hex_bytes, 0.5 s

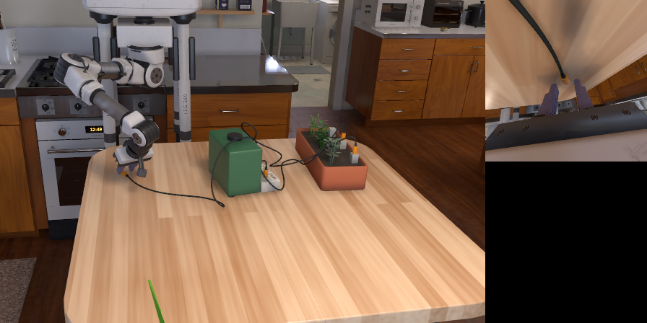R -353 707 1525, -41 76 51, -78 0 -62, 31. Base. Camera 737, 2 40 92, 100 -4 0

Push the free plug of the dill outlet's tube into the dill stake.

87780388C800800800B71800800800
